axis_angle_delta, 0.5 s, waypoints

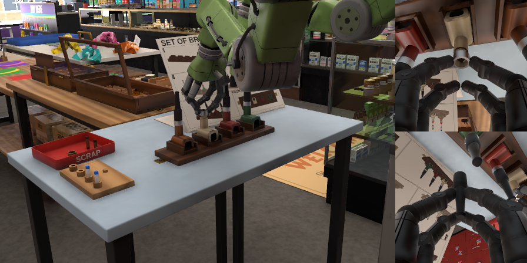R 542 -143 185, 25 24 -94, -70 71 0, 7, tips 18 -12 146, 18 11 146, -18 5 145, -18 -6 146. L 506 -1 112, 36 -8 -93, 21 98 0, 17, tips 18 17 147, 18 -17 146, -18 -8 144, -18 8 144. Base. Camera -317 713 401, 72 -61 -32, -66 -75 -3

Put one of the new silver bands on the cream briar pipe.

right position: 0.0 0.0 0.0; gripper: 0.0; thumb: 0.1 1.6 -0.8; index: 0.1 -2.3 -1.2; middle: 0.0 -2.1 -1.2; ring: 0.0 2.2 -1.2
left position: -0.1 0.0 -0.8; rotation: -0.56 0.82 0.10 0.1; gripper: 2.3; thumb: 0.0 0.3 0.1; index: 0.0 -0.3 0.0; middle: 0.0 -0.2 0.0; ring: 0.0 0.2 0.0
base: 0.0 0.0 0.0
